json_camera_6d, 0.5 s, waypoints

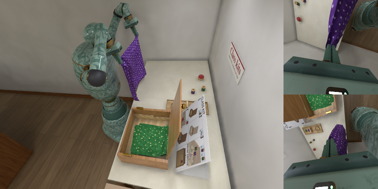R -140 -211 927, 42 68 61, -88 15 44, 2. L -49 -512 1212, 42 69 60, -88 15 44, 2. Base. Camera 959, -14 -70 -70
{"right": {"position": [-0.140, -0.211, 0.927], "rotation": [-0.209, 0.720, -0.661, -0.884, 0.150, 0.443], "gripper": 0.002}, "left": {"position": [-0.049, -0.512, 1.212], "rotation": [-0.214, 0.711, -0.670, -0.884, 0.151, 0.442], "gripper": 0.002}, "base": [0.000, 0.000, 0.000]}

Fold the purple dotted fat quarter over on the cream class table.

{"right": {"position": [-0.140, -0.211, 0.928], "rotation": [-0.204, 0.721, -0.663, -0.886, 0.152, 0.438], "gripper": 0.000}, "left": {"position": [-0.047, -0.518, 1.218], "rotation": [-0.216, 0.711, -0.669, -0.885, 0.146, 0.441], "gripper": 0.001}, "base": [0.000, 0.000, 0.000]}
